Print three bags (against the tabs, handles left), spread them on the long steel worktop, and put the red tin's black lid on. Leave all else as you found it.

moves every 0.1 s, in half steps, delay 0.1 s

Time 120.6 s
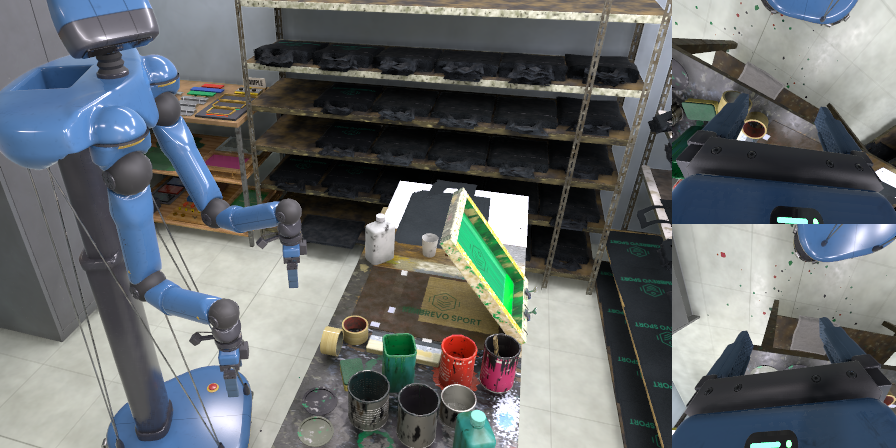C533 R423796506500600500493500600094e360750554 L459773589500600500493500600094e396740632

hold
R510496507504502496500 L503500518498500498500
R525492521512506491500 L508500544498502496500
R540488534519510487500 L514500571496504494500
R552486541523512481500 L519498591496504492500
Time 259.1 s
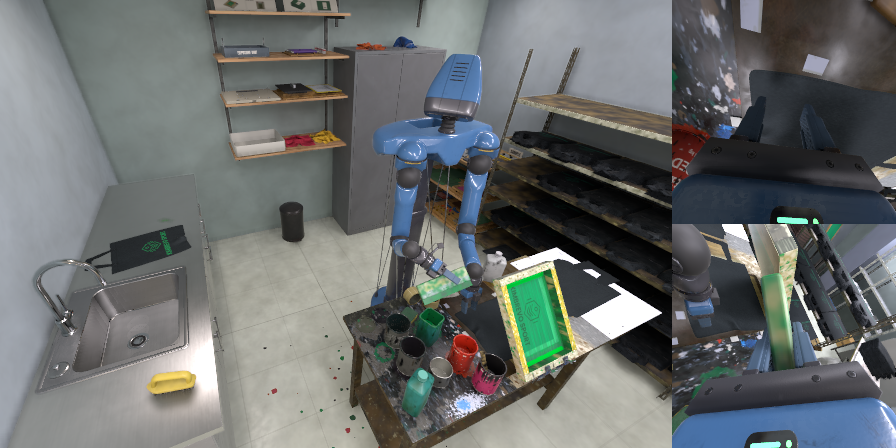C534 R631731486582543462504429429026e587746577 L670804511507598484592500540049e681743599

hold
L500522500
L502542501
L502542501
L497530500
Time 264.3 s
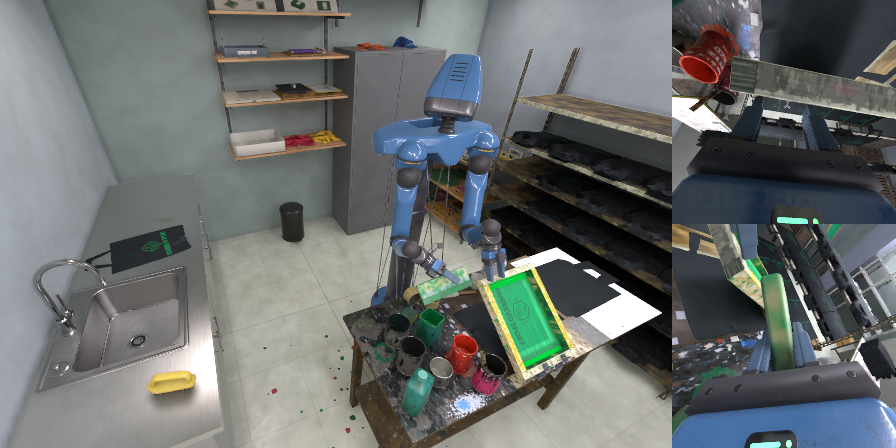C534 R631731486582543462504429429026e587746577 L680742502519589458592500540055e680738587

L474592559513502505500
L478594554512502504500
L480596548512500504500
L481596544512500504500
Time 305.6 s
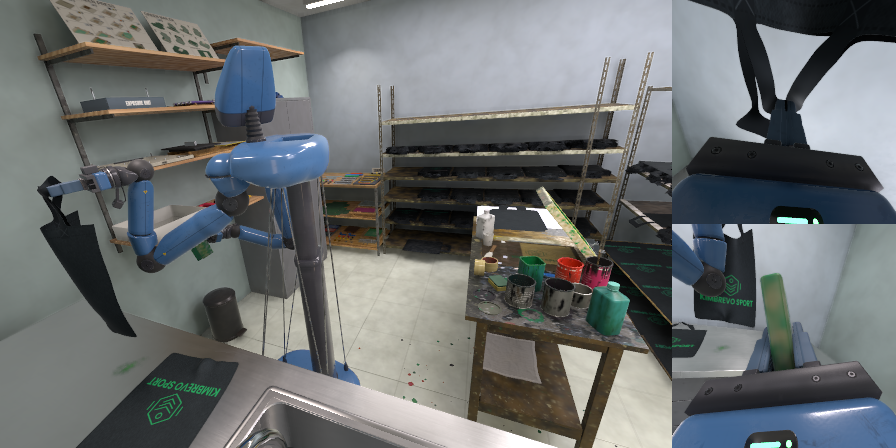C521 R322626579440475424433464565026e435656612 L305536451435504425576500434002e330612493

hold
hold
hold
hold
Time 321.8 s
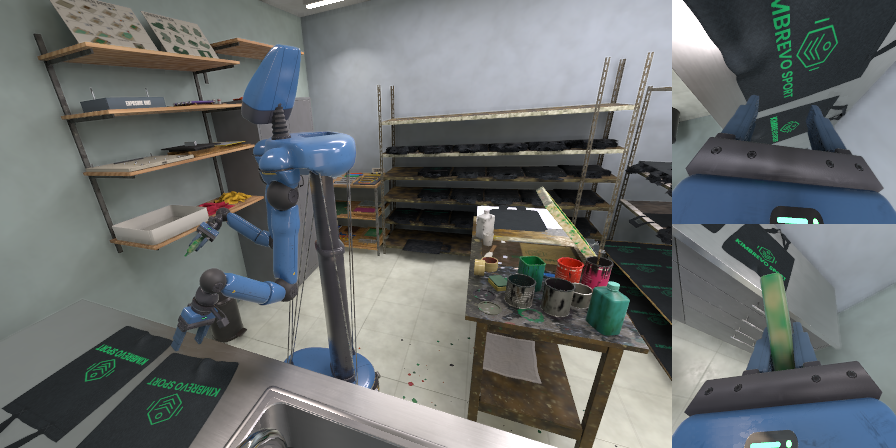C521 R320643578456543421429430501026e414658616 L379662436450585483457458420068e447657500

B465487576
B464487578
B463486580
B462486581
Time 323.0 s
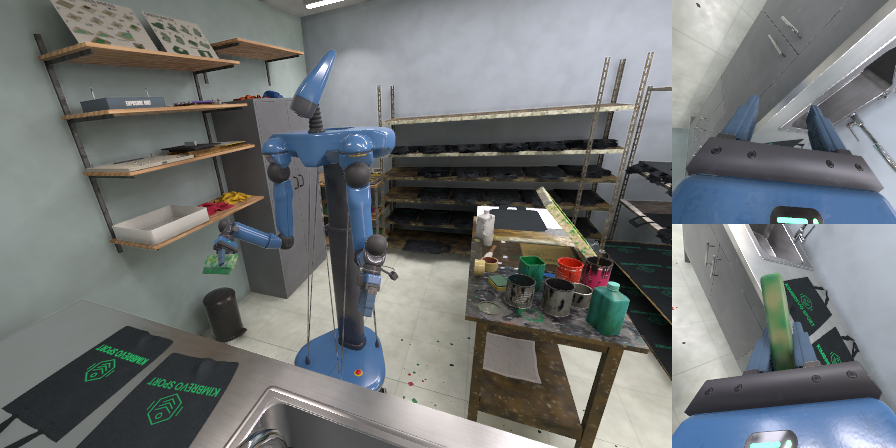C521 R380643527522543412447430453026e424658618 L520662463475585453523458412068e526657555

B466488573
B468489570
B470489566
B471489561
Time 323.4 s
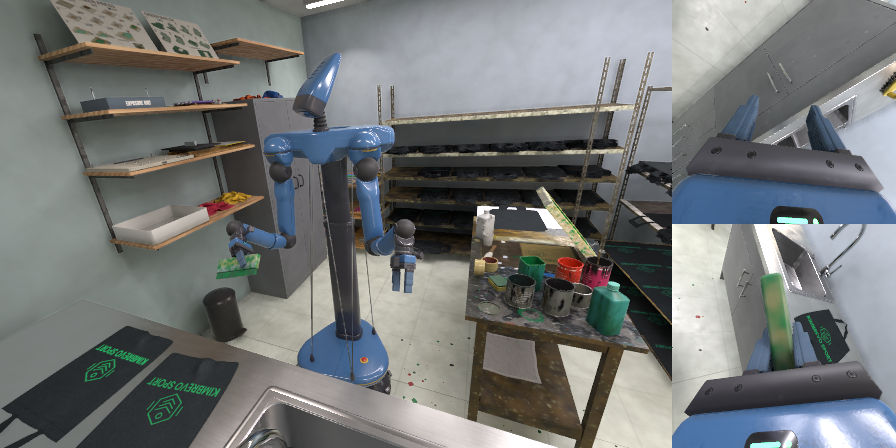C521 R405643521541543419459430442026e426658620 L556662491486585449542458419068e540657582

B473491557
B475492553
B478493548
B480493543
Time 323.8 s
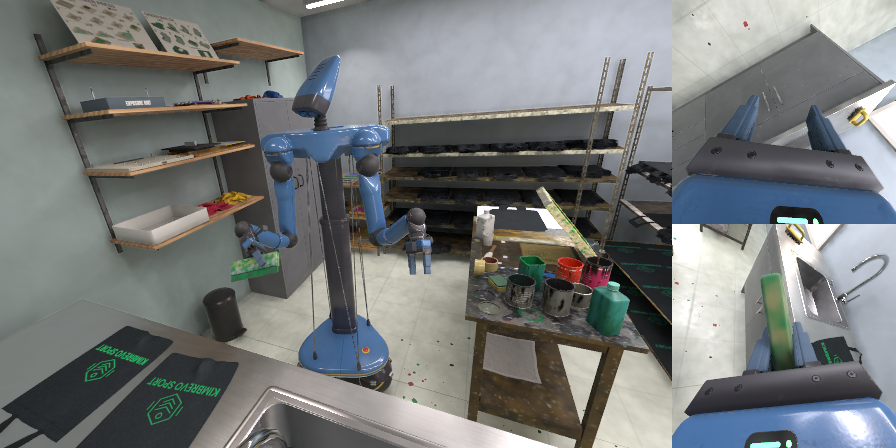C521 R424643521555543428470430436026e427658622 L578662518496585447556458428068e546657605

B483494538
B485495532
B488496525
B491497519
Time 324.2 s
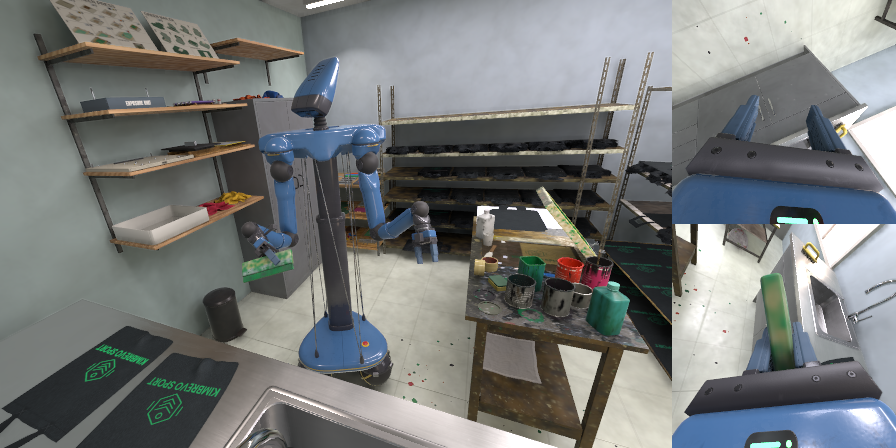C521 R437643523563543435478430432026e428658623 L590662538502585447564458436068e548657621

B494498514
B496500508
B499502504
B502507507
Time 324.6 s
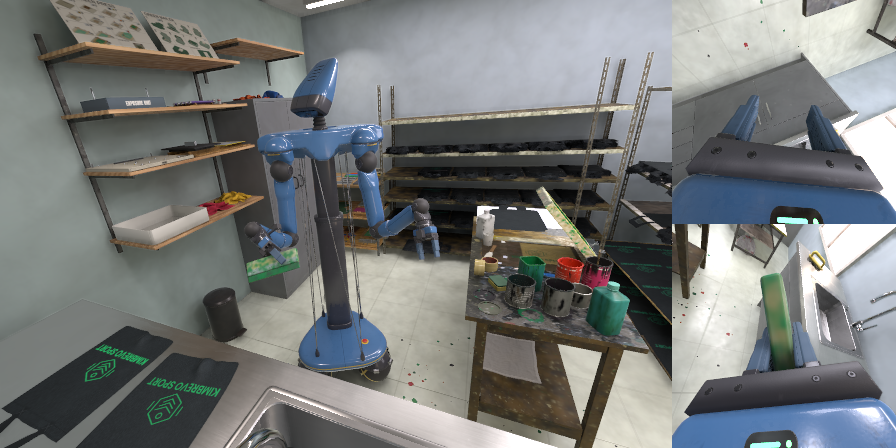C521 R442643524566543438481430432026e428658624 L594662546504585447567458439068e548657627

B504514517
B506523527
B507531536
B509538544
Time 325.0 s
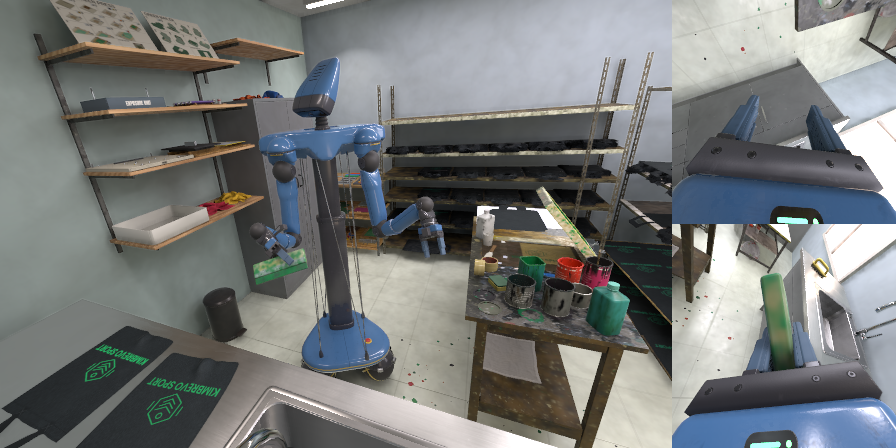C521 R453643521569542442484430431026e436658620 L604661551508585448570458442068e555657629

B510544552
B511550559
B511555565
B512559570
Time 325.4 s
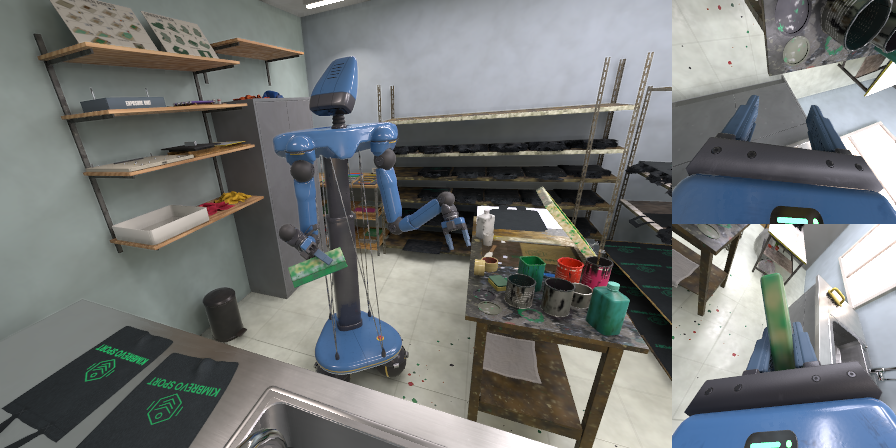C521 R495643515577543453496430429026e461658611 L639662569515585450578458454068e578657639

B513562574
B513565577
B513566578
B513567578
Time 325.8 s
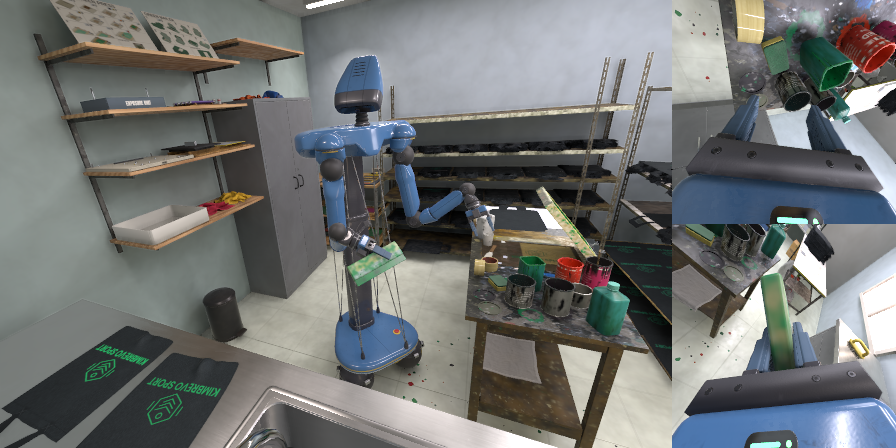C521 R555643520586543472512430430026e500658605 L683662605526585454587458472068e607657659

B513567578
B513565576
B512561573
B512558569
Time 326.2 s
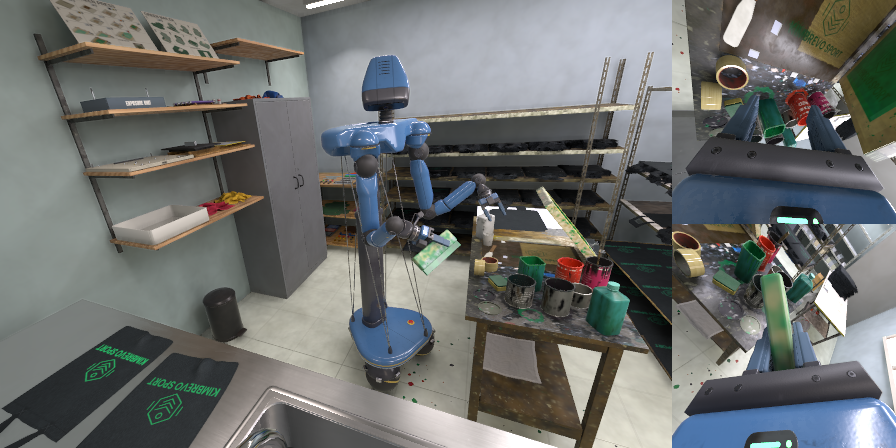C521 R615643540590543493529430435026e541658609 L719662653536585462591459494068e633657687

B511554564
B511548558
B510542551
B508536543
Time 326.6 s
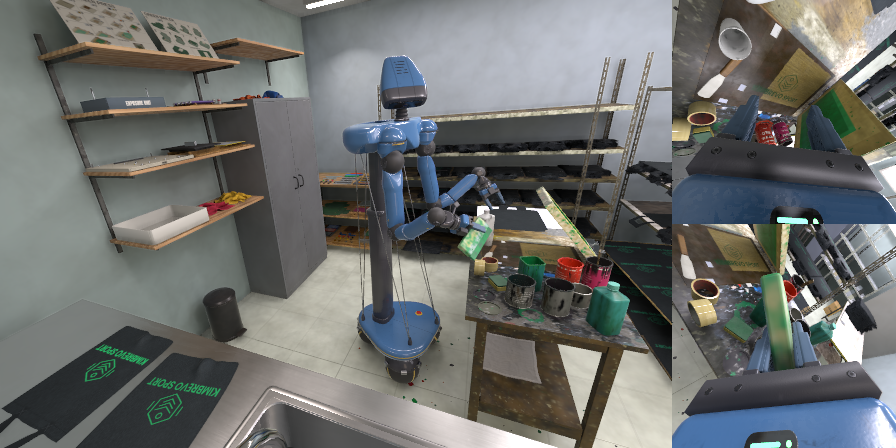C521 R661643567590543511541430442026e574658620 L740662698543585470590459512068e648657714

B507529534
B506521525
B504513516
B501506507
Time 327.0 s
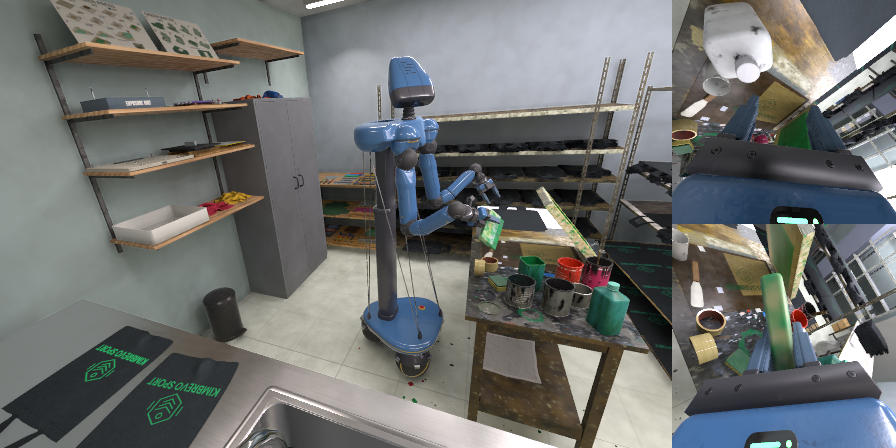C521 R683643586588543521547430447026e591658628 L747662725546585475588459522068e654657730

hold
hold
hold
hold
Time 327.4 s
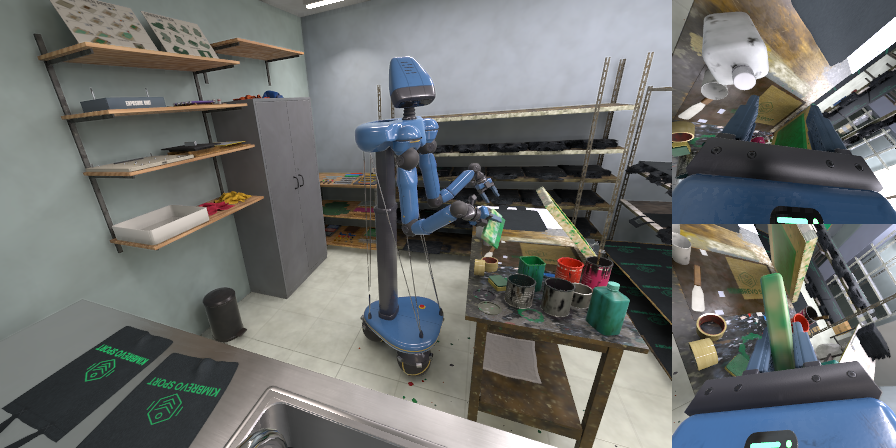C521 R684643587588543522548430447026e592658630 L747662727547585475588458523068e654657732

hold
hold
hold
hold
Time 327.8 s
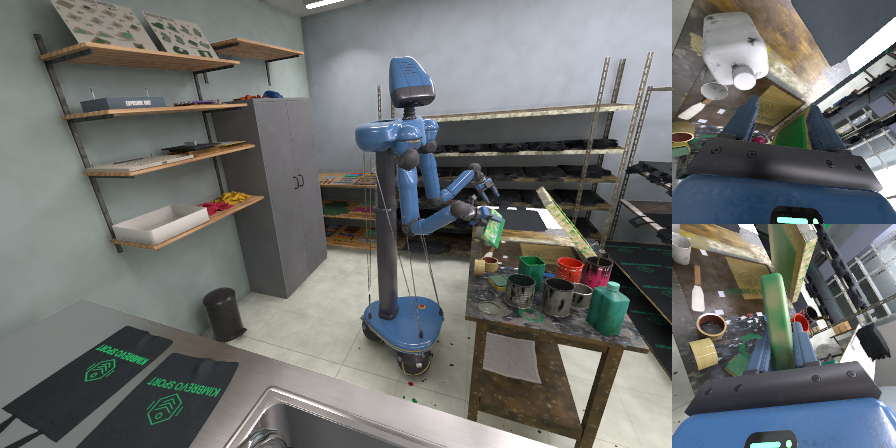C521 R685643587588543522548430448026e592658630 L747662728547585475588458523068e654657732

hold
B501500500
B506502501
B513505503
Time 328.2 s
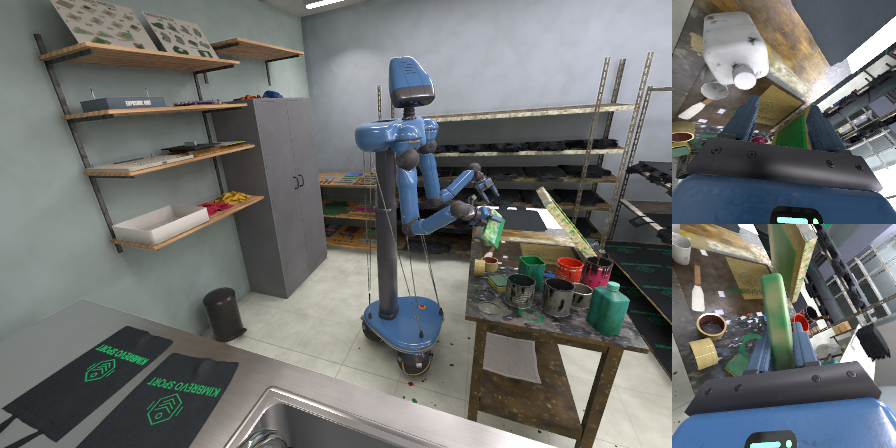C521 R684643587588543522548430448026e592658630 L747662727547585476588458523068e654657732

B520508505
B525509506
B530511506
B533512507
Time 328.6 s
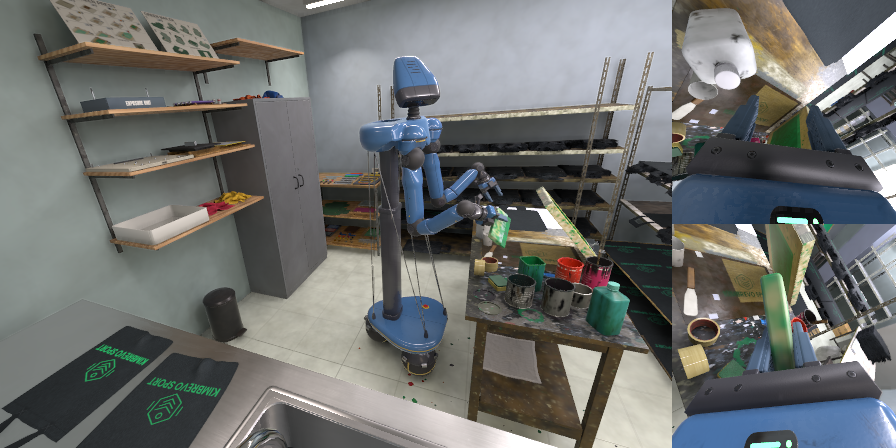C521 R694643587587543523548429448026e602658628 L754662729547585476587458525068e662657732

B535513507
B535513508
B534513507
B531512507
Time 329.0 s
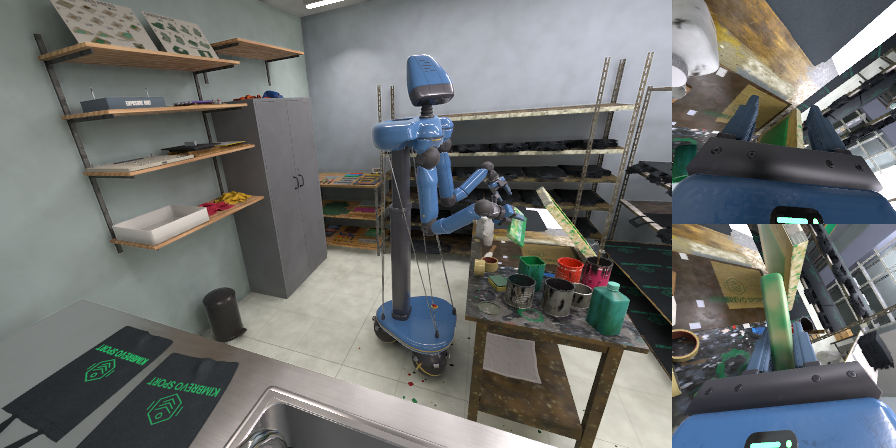C521 R713643587587543526550430449026e619658627 L770662730548585477587458527068e678657731

B527510506
B523508505
B518506504
B511504503
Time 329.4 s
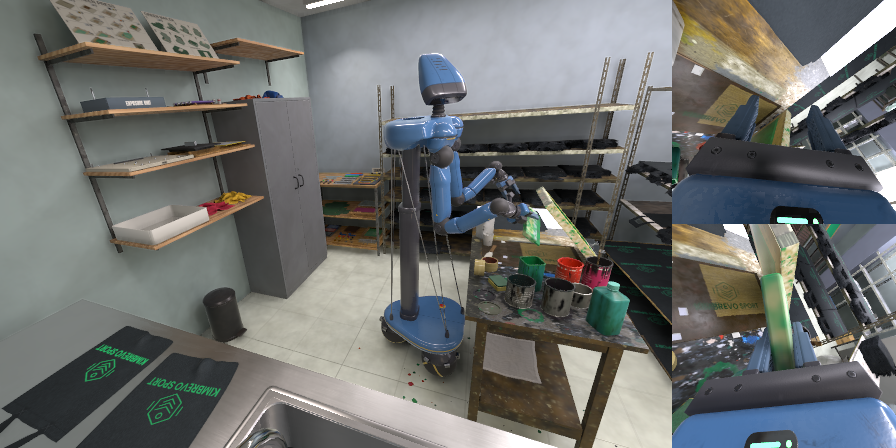C521 R729643588586543527551430450026e634658625 L784662732548585478587459528068e690657731

hold
hold
hold
hold
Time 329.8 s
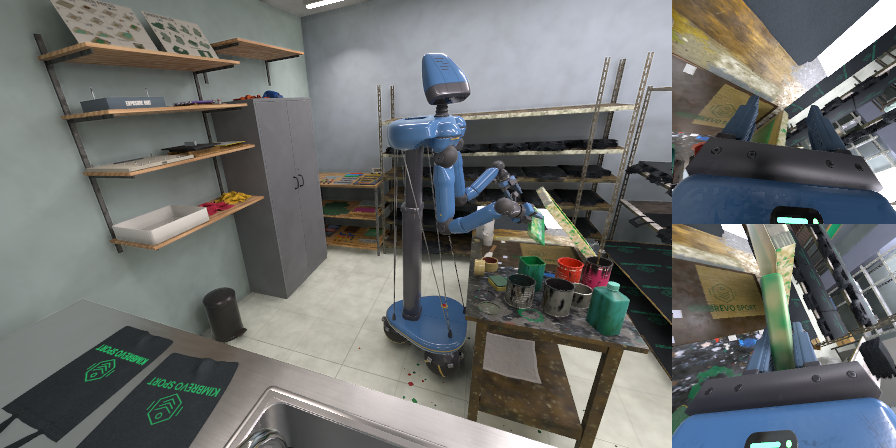C521 R732643588586543528551430450026e637658625 L786662732548585478586459529068e693657731

hold
hold
L509518503505508505500
L511534506510516511500
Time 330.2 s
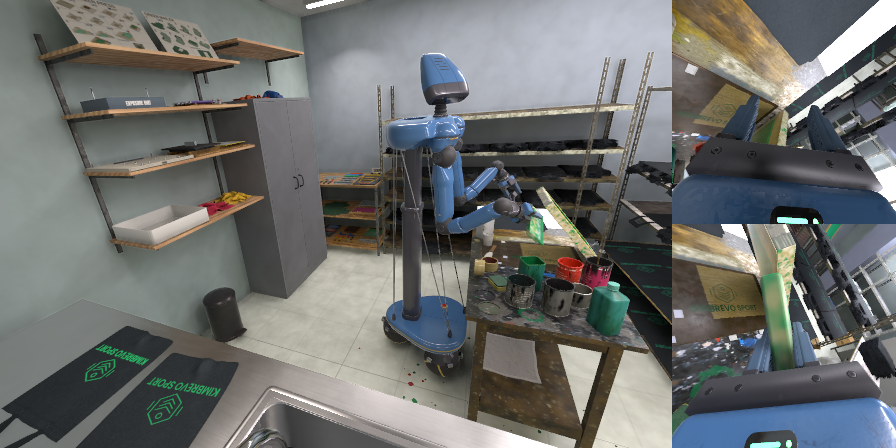C521 R731643588586543528551430450026e637658625 L786662732548585478586458529068e693657731

L516546510512520512500
L518556511515524516500
L520558513517526518500
L520558513517526518500
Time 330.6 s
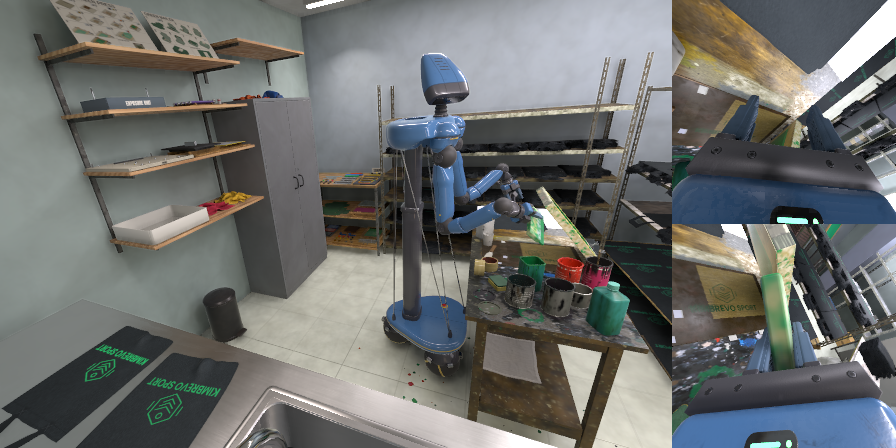C521 R731643588586543528551430450026e637658625 L789672734536591480593466511068e699656732

L520560513515526518500
L520558513515526516500
L520558513517528516500
L520558513517528518500
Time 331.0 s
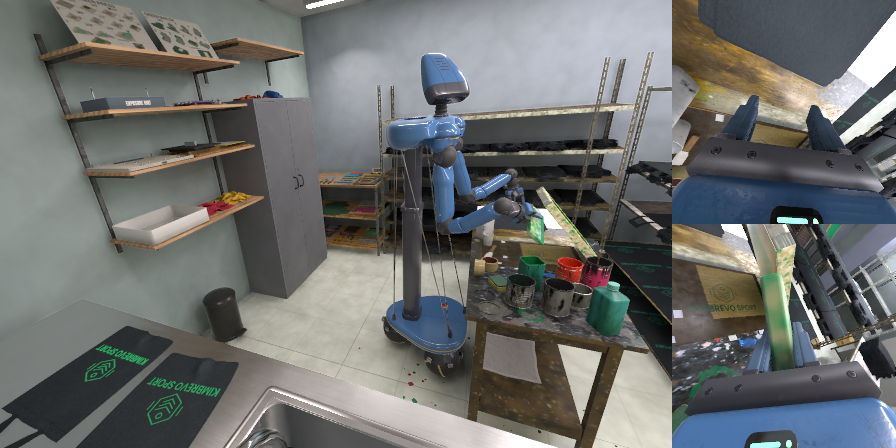C521 R732643588586543528551430450026e637658625 L794686737520597486597479488068e707653733

L520556513517526518500
L521554515517524516500
L518546511514520512500
L513532508509516509500
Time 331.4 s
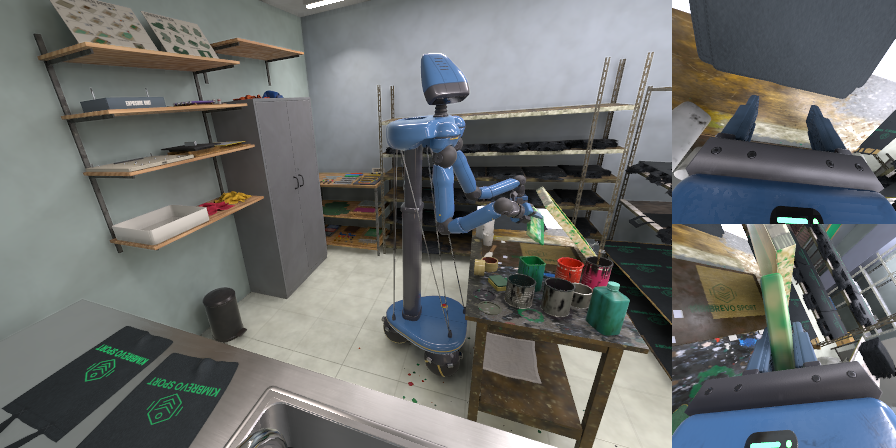C521 R732643588586543528551430450026e637658625 L799699740504600496594495466068e717649733

L505514505
L500502502502502500500
hold
L500498500500500500500
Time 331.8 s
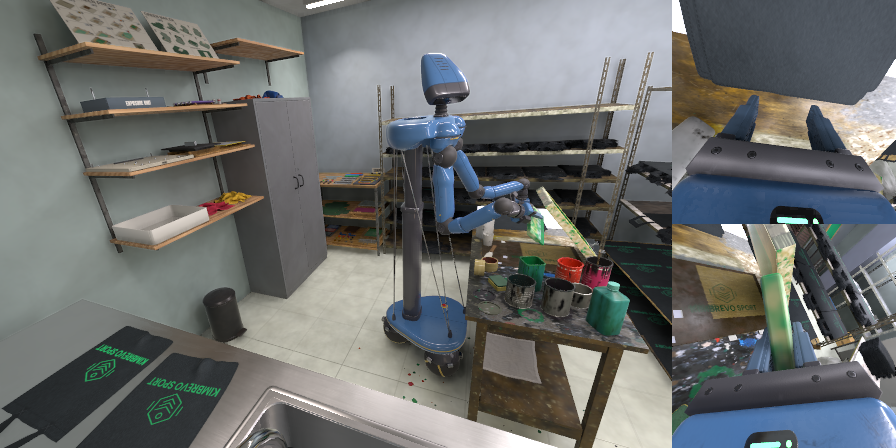C521 R732643588586543528551430450026e637658625 L800703741500600500591500459068e721648733

hold
hold
L496522499
L491546495500498500500
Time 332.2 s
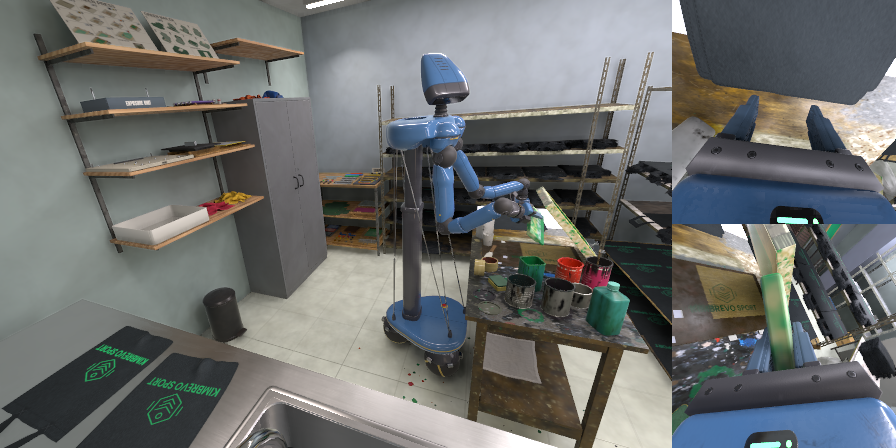C521 R732643588586543528551430450026e637658625 L801703741500600500591500459068e721647733

L485564492500496500500
L485572492
L489566494498498500500
L495550497
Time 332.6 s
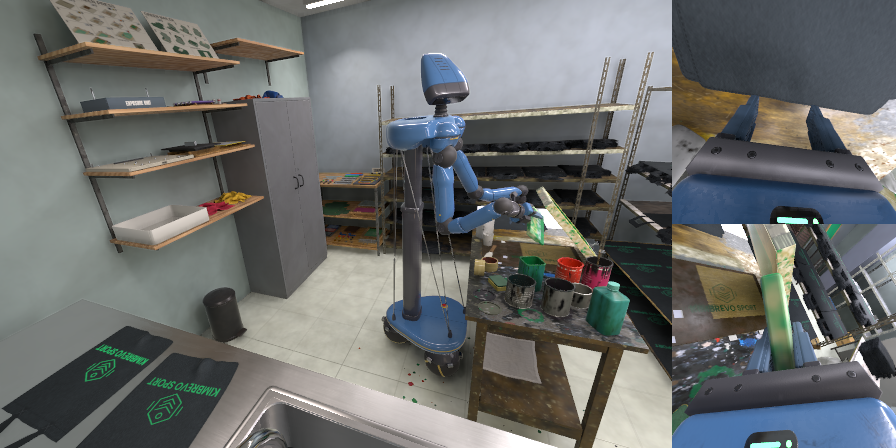C521 R732643588586543528551430450026e637658625 L798717739500600500592500461068e719648732

L498534500
L498522500
L500510500
hold
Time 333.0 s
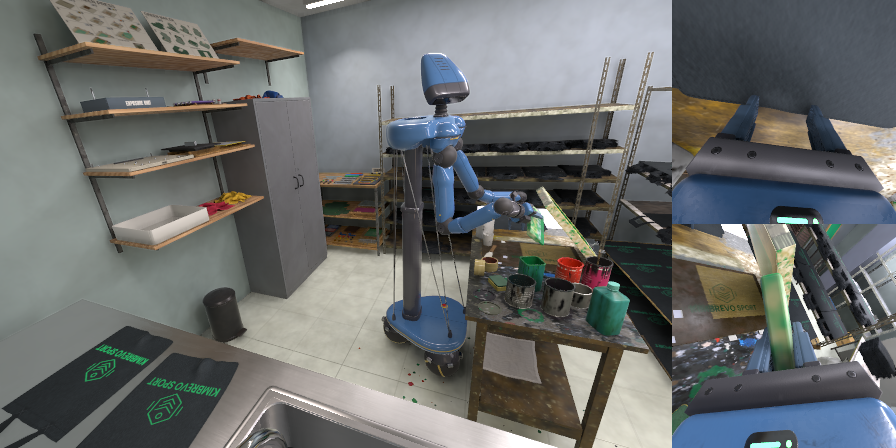C521 R732643588586543528551430450026e637658625 L797725739500600499592500461067e720648732

L498504500
L498504500500500500500
hold
hold
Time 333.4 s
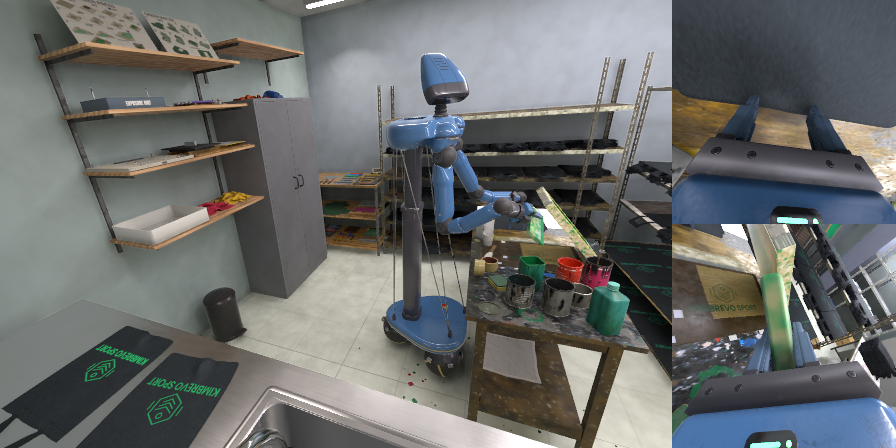C521 R731643588586543528551430450026e637658625 L797725739500600500592500461068e720648732

L498506500500500500490
L500508500500500500490
L498508498500500502490
hold
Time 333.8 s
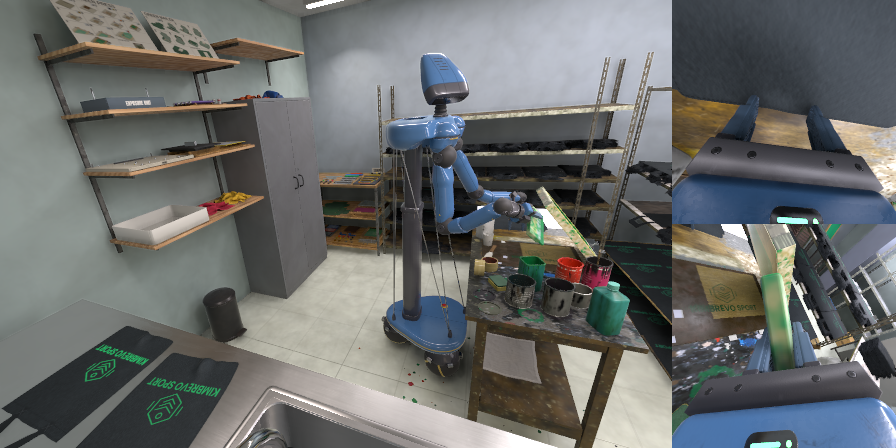C521 R731643588586543528551430450026e637658625 L797725739500600500592500461068e720648732

hold
L498508500498500500490
L498508500498500500490
L498508500498500502490
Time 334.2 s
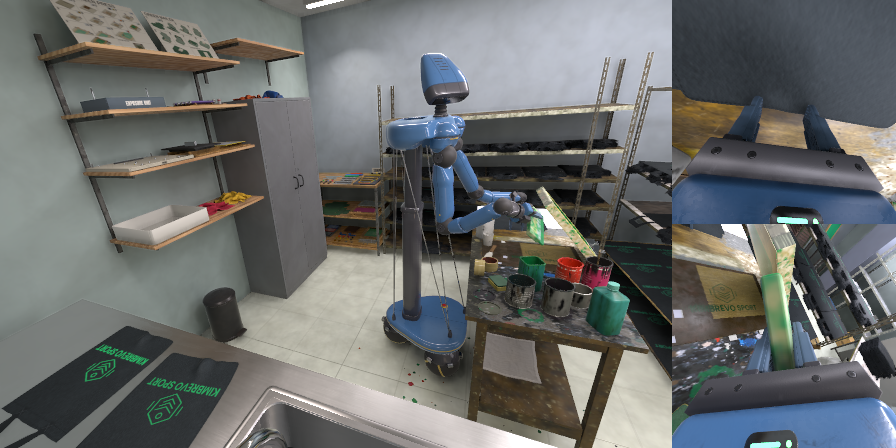C521 R731643588586543528551430450026e637658625 L797725739501600500592499461058e720648732

L498508500498500502490
L498508500500500500490
L498508500500500500490
L498508500498500502490
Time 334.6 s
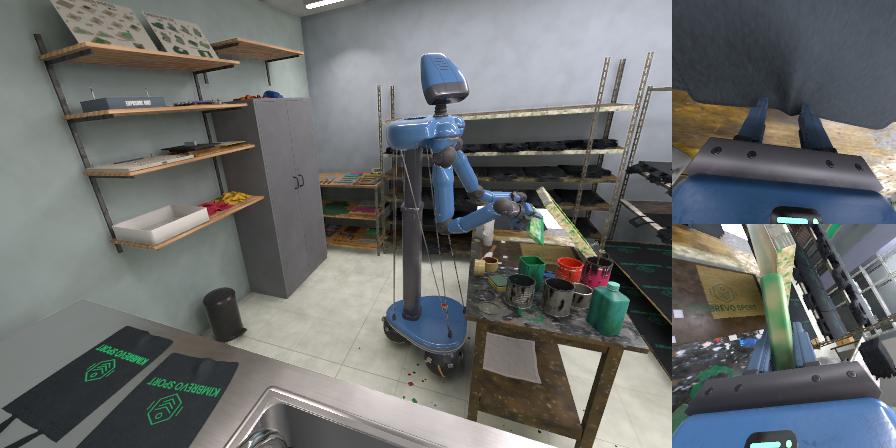C521 R731643588586543528551430450026e637658625 L797725739501600500592500462039e720648732

L498508500498500502490
L498508500500500500490
L500508500500500500490
L500508500498500500490
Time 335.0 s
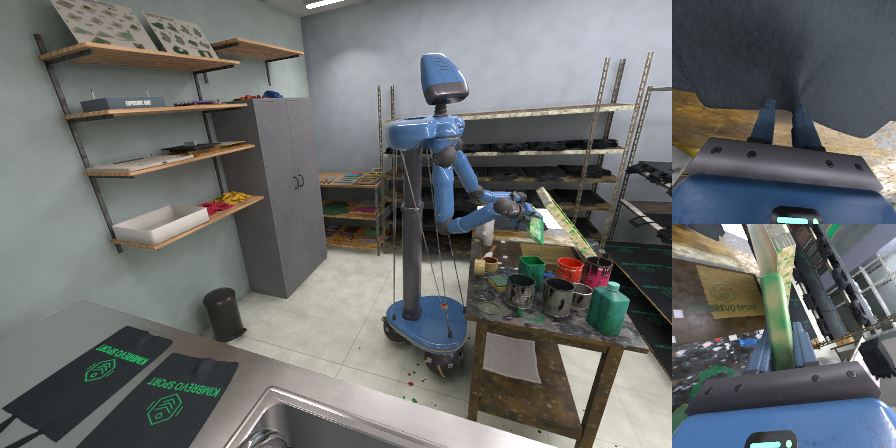C521 R731643588586543528551430450026e637658625 L797725739500600501592500462022e720648732

L498510500498500500490
L496508501498500500492
L496508501500500502493
L496508503500500502494
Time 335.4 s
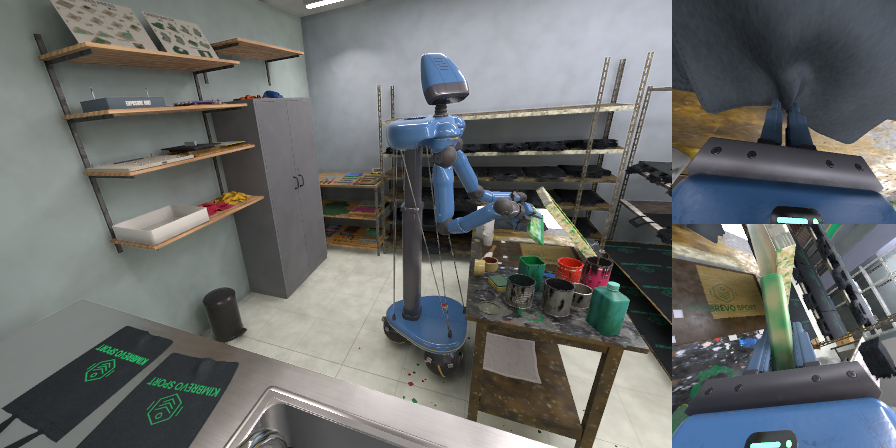C521 R731643588586543528551430450026e637658625 L798725739501600500592499462009e720648732

L498508502498500502495
L498508502498500502495
hold
L498508502500500500500
